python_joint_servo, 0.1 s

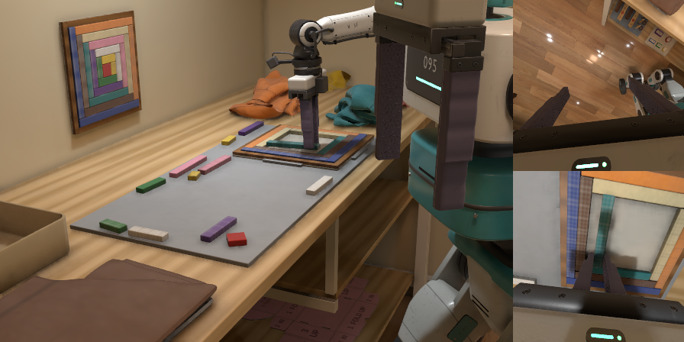R joints 74 117 -79 127 -83 86 48, 216 -481 43, -5 4 -100, -61 -79 0, 20. L joints -4 125 21 89 126 -104 11, 369 450 301, 0 0 -100, 0 -100 0, 128. Torso joints 271. Base. Camera 620 998 507, -17 -93 -33, -98 19 -2
right.servo_j([1.300, 2.047, -1.371, 2.221, -1.450, 1.503, 0.837])
right.gripper.move(0.020)
left.servo_j([-0.078, 2.184, 0.372, 1.548, 2.196, -1.809, 0.198])
left.gripper.move(0.128)
torso.move(0.271)
base.move(0.000, 0.000, 0.000)

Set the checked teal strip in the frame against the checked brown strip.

right.servo_j([1.295, 2.079, -1.408, 2.272, -1.511, 1.429, 0.857])
right.gripper.move(0.035)
left.servo_j([-0.081, 2.185, 0.373, 1.548, 2.197, -1.808, 0.198])
